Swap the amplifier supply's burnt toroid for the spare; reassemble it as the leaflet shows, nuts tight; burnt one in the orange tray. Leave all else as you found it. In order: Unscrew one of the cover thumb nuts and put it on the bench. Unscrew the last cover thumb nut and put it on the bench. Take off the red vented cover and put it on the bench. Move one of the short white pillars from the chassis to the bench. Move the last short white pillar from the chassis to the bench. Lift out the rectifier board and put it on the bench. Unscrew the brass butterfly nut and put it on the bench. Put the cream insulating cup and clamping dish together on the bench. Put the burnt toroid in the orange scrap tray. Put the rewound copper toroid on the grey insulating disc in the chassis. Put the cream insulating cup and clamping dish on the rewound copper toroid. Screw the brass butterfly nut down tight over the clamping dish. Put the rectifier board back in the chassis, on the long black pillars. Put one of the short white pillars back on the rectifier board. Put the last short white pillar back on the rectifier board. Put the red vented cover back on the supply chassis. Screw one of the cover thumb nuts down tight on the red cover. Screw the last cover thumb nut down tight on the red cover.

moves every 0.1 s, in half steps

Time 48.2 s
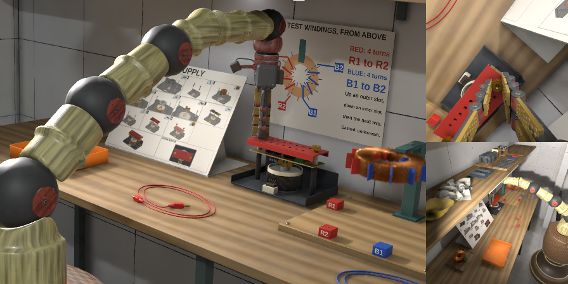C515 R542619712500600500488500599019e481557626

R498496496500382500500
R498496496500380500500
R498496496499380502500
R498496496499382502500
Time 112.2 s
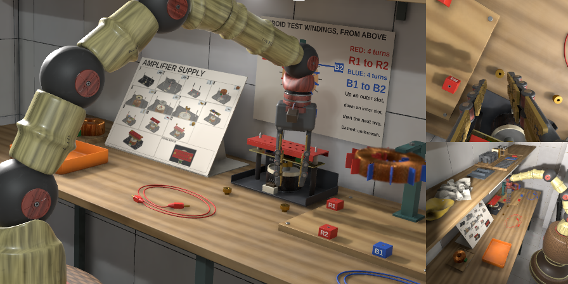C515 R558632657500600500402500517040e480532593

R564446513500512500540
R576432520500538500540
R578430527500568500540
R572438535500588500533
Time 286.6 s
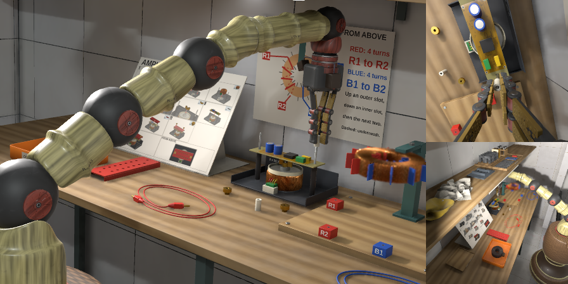C515 R575614683500600500583500556010e498561612

R495538496
R495554496500500500522
R495550496
R495532496
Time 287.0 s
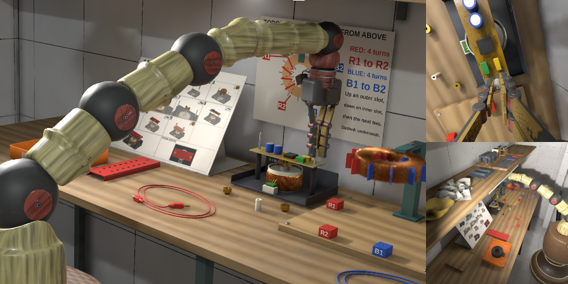C515 R575624683500600500583500556010e496559611

R497514495
hold
hold
hold
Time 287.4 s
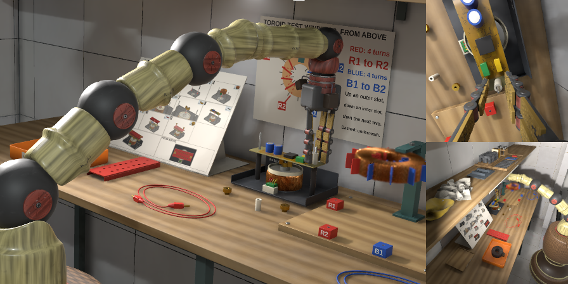C515 R575626683500600500583500556033e496559611

hold
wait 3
R500496500
hold
hold
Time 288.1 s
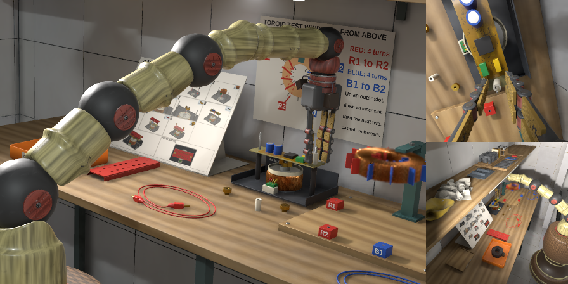C515 R575626683500600500583500556032e497560612

hold
hold
R497488497
R497480497
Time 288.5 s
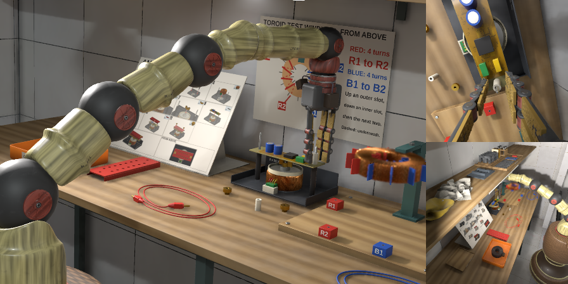C515 R575625683500600500583500556032e497560612

R497466497
R497454497
R497446497
R497448497
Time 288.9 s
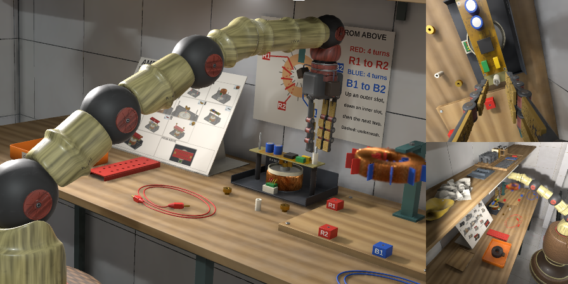C515 R575617683500600500583500556032e498561612

R495460496
R497476495
R501492483500498500500
R507504469500496500500
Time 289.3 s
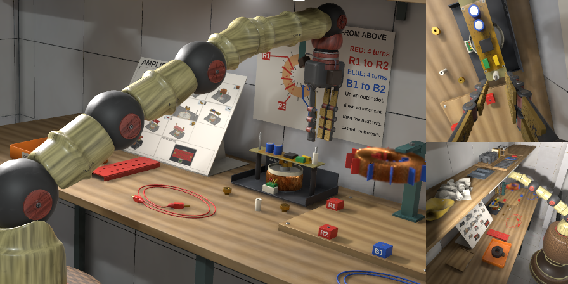C515 R576612683500600500583500556032e499563613

R514512447500492500500
R515520430500488500500
R507536421500488500500
R493548423500488500500
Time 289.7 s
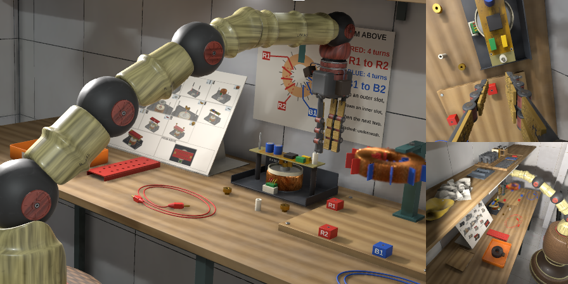C515 R579617670500600500579500562032e496551604

R470554425500486500500
R450552432500486500500
R425548443500484500500
R407546456498484499500
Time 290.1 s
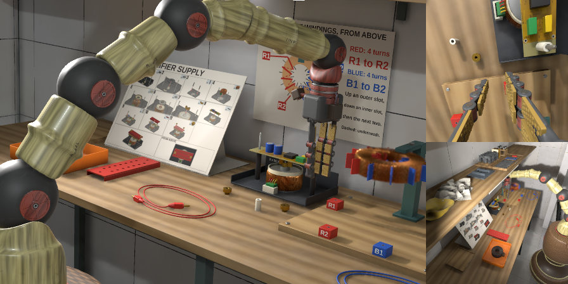C515 R570628657500600500572500569032e487538594

R395542475498484499500
R393538489500484500500
R398534503499484502500
R407532507499484502500
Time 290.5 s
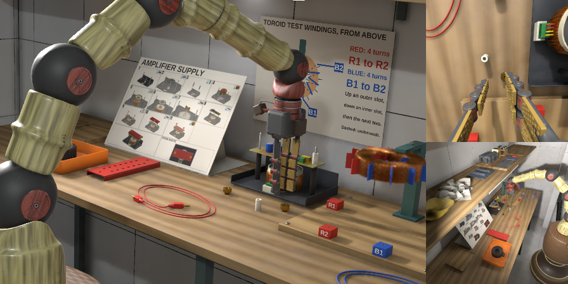C515 R551636653501600500564499576032e474529589

R430522511499488502500
R457512506
R480502502502498501500
R493498499
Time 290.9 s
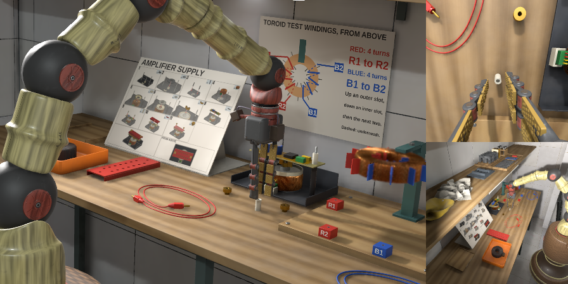C515 R539641655501600500559500581032e469527589

Re502526501
hold
hold
R501506498
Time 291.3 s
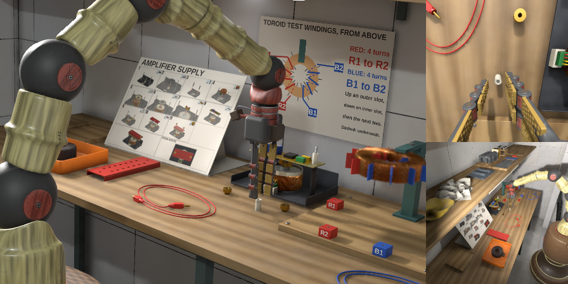C515 R539641656500600500559500581032e469527589

R501516498
R501526498
R498528499500500500475
R498524499
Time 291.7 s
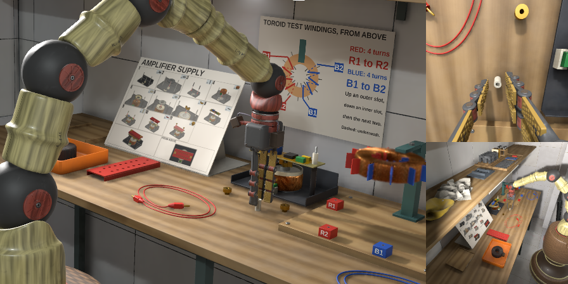C515 R539646656500600500559500581032e471529590

R498514499
R500504497
Re502522504
Re502522504
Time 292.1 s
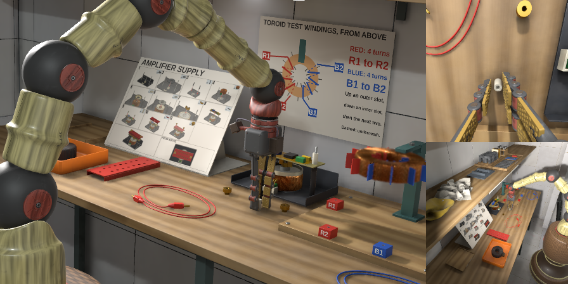C515 R539648656500600500559500581017e471530591

Re503518505
R498498499
Re505516507
hold
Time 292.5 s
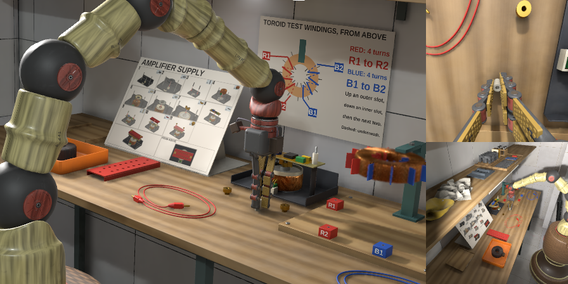C515 R539648656500600500559500581011e471531590

hold
R498496499500500500496
R498494499
R498482499
R500466503500498500500
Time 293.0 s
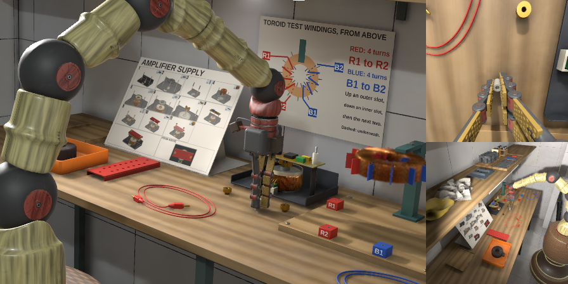C515 R539648656500600500559500581011e470531590

R500450516500496500500
R504444534500494500500
R514436560500490500500
R523428580500486500500
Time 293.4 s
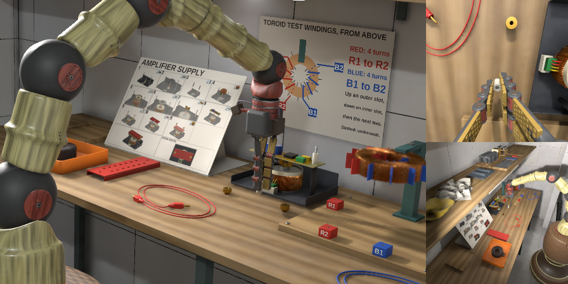C515 R540637662500600500555500583010e470530592

R529424595500482500500
R527426601500480500500
R522434607502480501500
R512442610503480500500
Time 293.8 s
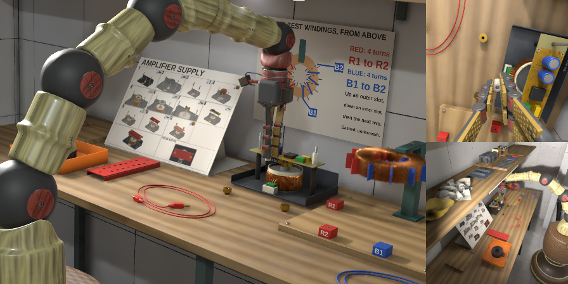C515 R545622683500600499544501590010e476539605

R503454602501482498500
R497462590501484498500
R493468576502486501500
R490472564502488501500
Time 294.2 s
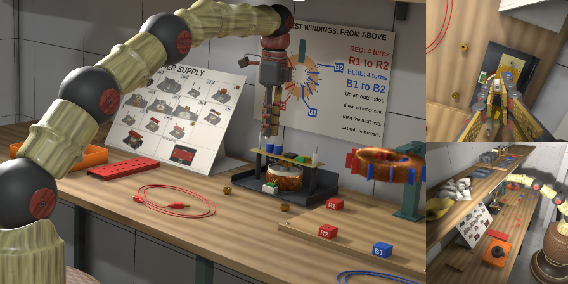C515 R545614703500600499533501594010e481553619

R490480548503490500500
R489486532501492498500
R493490515
R495494506
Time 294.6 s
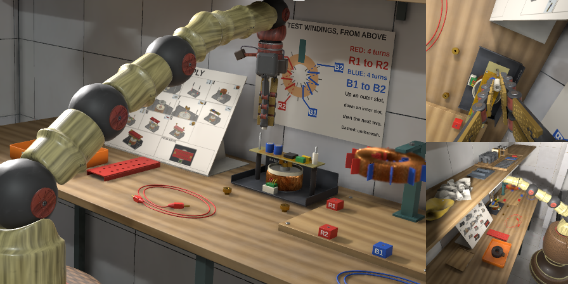C515 R544611711501600500527500596010e483564627

hold
hold
hold
hold
hold
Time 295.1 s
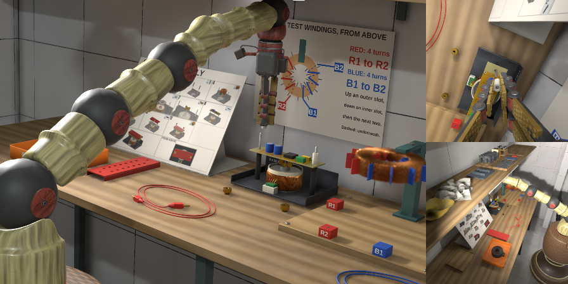C515 R544611712500600500528500596010e484566629

R491506492
R484514495
R484516495
R492516494
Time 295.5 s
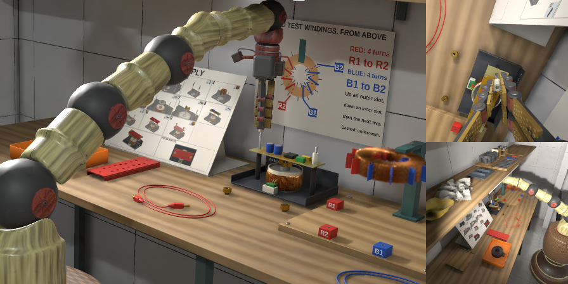C515 R541614712500600500528500596010e482562627

R498524493502500501500
R499534494
R498542496
R498542496500498500521
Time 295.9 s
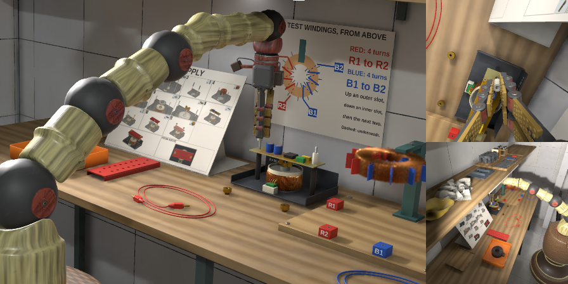C515 R542620712500600500528500596010e481561626

R498532496
R498518496
R498506496
hold
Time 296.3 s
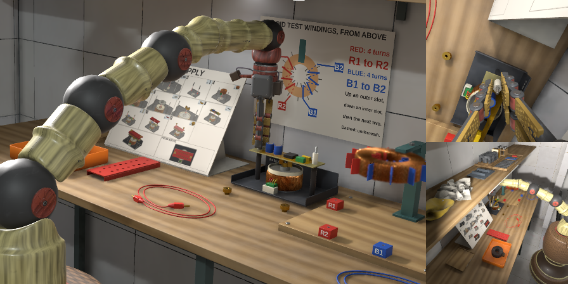C515 R541626712500600500527500596020e481560626

R499498494
hold
hold
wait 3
R501496496
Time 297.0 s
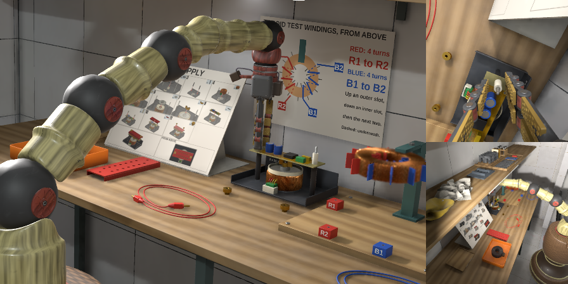C515 R541626712500600500527500596032e481560625

hold
hold
hold
R499490494
R499480494
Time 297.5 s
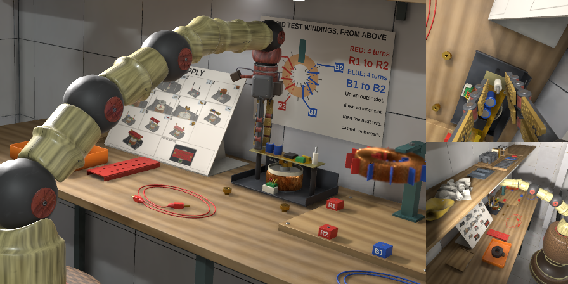C515 R542626712500600500527500596032e481560625

R499464494
R498454496
R498446496
R498446496
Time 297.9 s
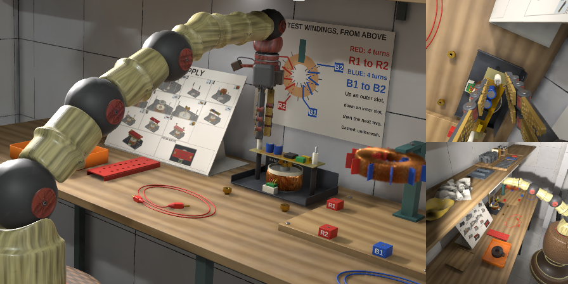C515 R542617712500600500527500596032e481561626

R499460494
R498474493500500500540
R487492487500496500540
R474500482500492500540
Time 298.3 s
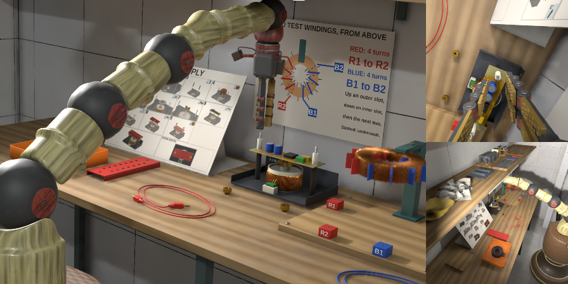C515 R541612712500600500526500597033e481560626

R455510469500486500540
R442516464500480500540
R426524458502472501540
R409530457502466501536
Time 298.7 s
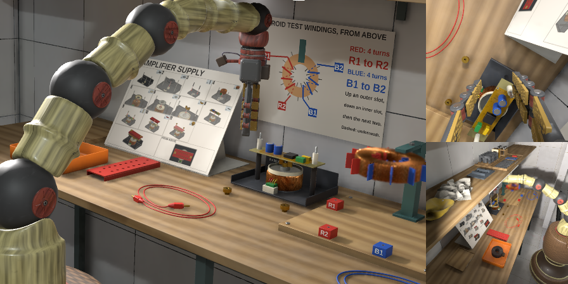C515 R530616705500600500512500599063e472544617

R396534463500462500500
R390532471500462500500
R387534484499462502500
R387536494499462502500
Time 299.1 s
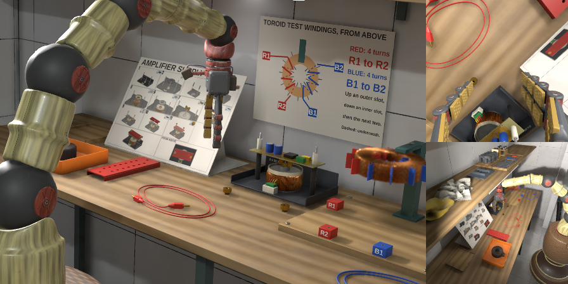C515 R508624700500600500485500599090e458533609

R390536506499462502500
R391536515502462501500
R392536523502462501500
R393536532500462503500
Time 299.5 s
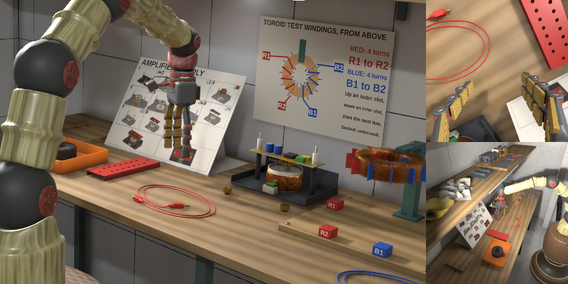C515 R485632703501600500459500591090e449531609

R395536539499464502500
R399536542499464502500
R411530541502466501500
R423524538502470501500
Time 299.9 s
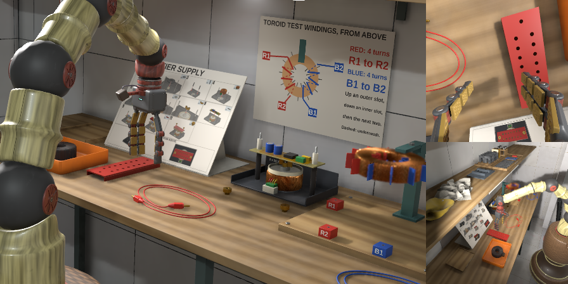C515 R466639711500600499439501580090e441534615

R435520533502476501500
R443518529502478501500
R455514521502482501500
R468508515502488501500
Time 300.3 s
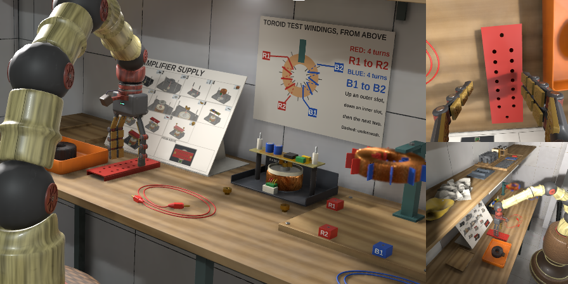C515 R452644718500600499425501567090e437538621

R484502507502494501500
hold
hold
hold
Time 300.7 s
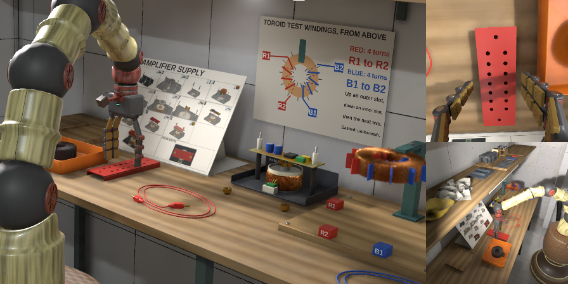C515 R450645720500600500424500565090e436539621

hold
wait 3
R501506498
R502518501500500500474
R502524501
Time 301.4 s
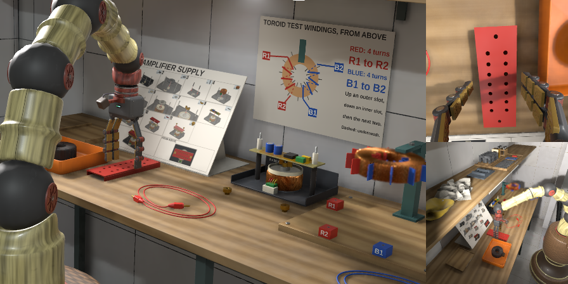C515 R450647720500600500424500565090e436540622

R500518500
hold
hold
hold
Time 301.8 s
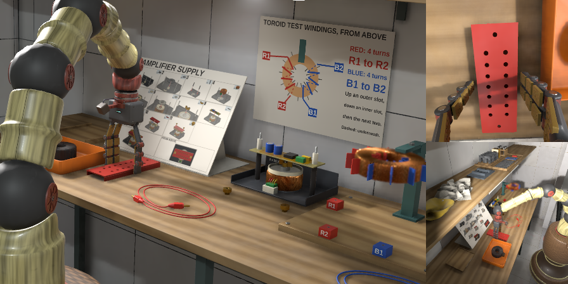C515 R450650720500600500424500565084e436541623

hold
R501498498
Re499518504
hold
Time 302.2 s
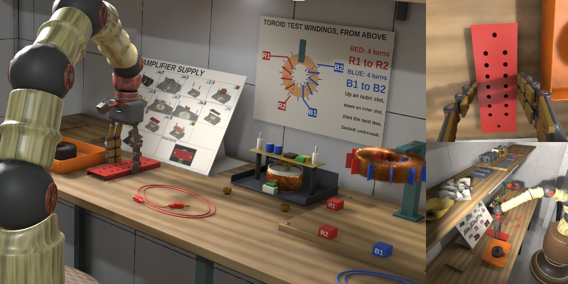C515 R450650720500600500424500565072e436541623

hold
R500498497502500501490
hold
hold
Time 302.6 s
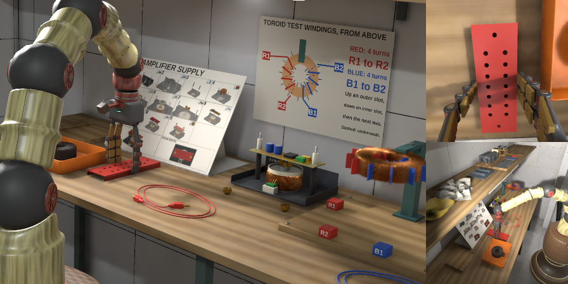C515 R450650720500600500424500565071e436541623

R503482497500500500500
R508464493
R532438482
R556424468
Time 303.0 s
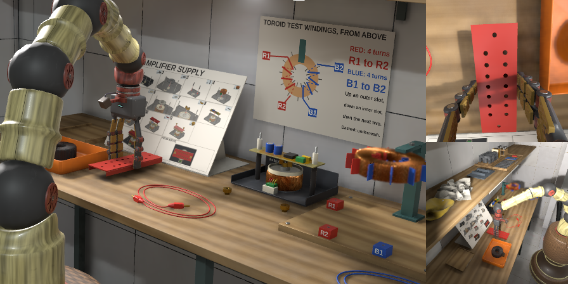C515 R453644719500600500424500565071e437539620

R574420462500504500500
R580428461500512500500
R588450460498536499500
R599470459498558499500
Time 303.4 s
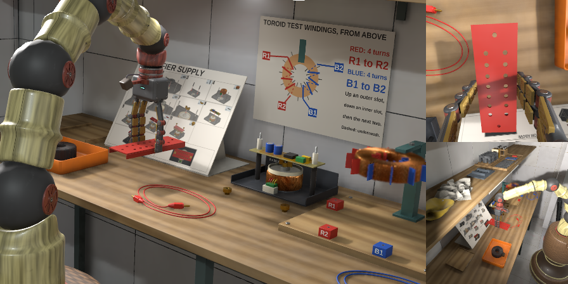C515 R469631712500600501431499573071e443533613

R610478462498574499500
R616470467500582500500
R616458480500582500500
R613450493500578497500
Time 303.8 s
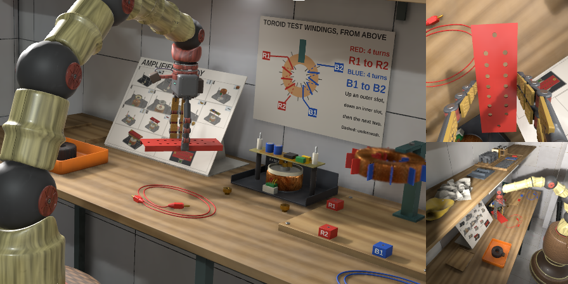C515 R492626706499600500480499598071e452533611

R607448504500574497500
R602454510500572497500
R592468510500564500500
R582482507500558500500
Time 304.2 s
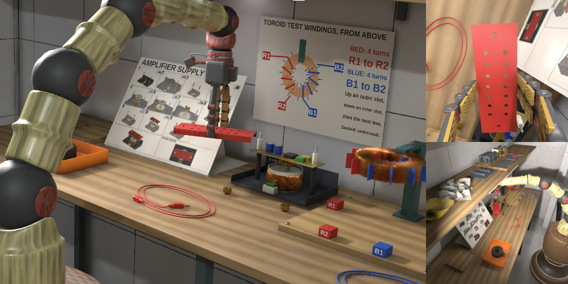C515 R511618707500600500526500597071e463539615

R583482502501556498500
R589474497500556497500
R589474494501540498500
R583484492501522498500
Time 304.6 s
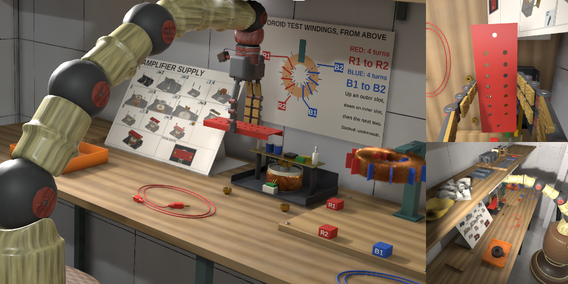C515 R531613708499600500563501578071e473547620

R576490492
R567494490
R552496490
R536498490500500500500
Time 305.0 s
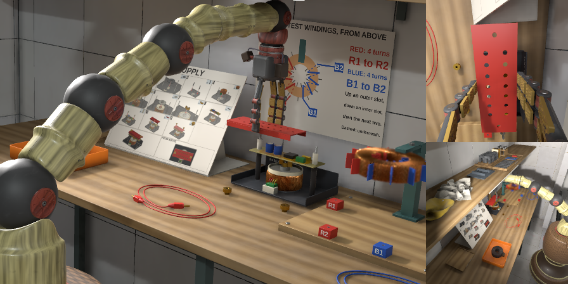C515 R545613707500600500565500576071e482557623

R521496493
R509496495
R502496494
hold
